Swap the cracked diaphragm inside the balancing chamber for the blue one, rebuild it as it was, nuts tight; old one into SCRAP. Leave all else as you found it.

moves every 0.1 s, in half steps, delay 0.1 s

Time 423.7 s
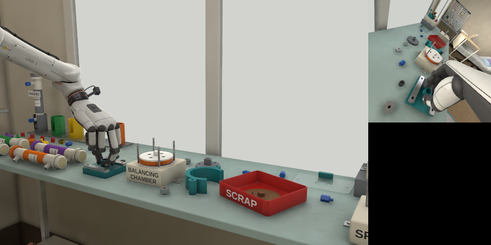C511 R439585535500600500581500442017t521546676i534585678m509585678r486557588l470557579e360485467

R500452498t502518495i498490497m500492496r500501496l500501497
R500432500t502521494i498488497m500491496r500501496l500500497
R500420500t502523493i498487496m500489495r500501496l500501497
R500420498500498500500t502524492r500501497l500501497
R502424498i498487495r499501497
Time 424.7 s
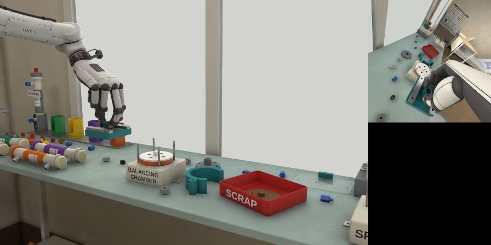C511 R447553532500600500582500443016t521547677i534584678m509585678r486560580l469560572e358484462

R569496472
R569498472
R567498472
R567496472500498498500
R567496474
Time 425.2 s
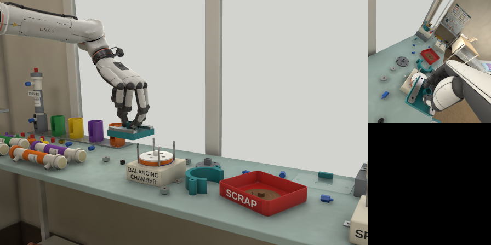C511 R464553525499600500583501444016t521547677i534584678m509585678r486560580l469560572e363485464

R569498474
R565506474
R557512476
R534508485
hold
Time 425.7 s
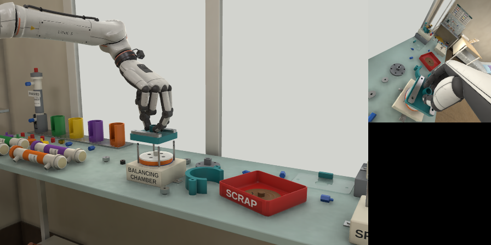C511 R482556519498600500583501444016t521547676i534584678m509585678r486560580l469560572e372488467

hold
Rt504524492r500501499
hold
hold
hold
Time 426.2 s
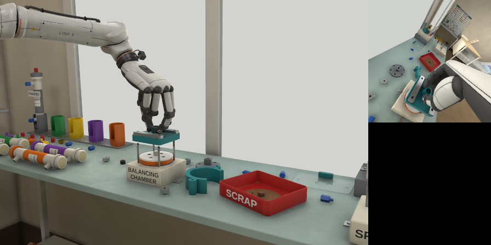C511 R481555519499600500583500444016t522547677i534585678m509585678r486561579l469560572e371487467

R496496500
hold
hold
hold
R498498498500498500500
hold
